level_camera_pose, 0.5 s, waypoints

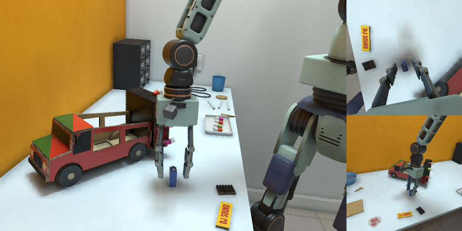R 23 384 635, 1 99 -10, -100 0 -7, 51. Camera 433, 2 36 93, 100 -6 0
R506596409501599490400500493051

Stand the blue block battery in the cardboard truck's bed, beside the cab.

R506599409501599489400500493011
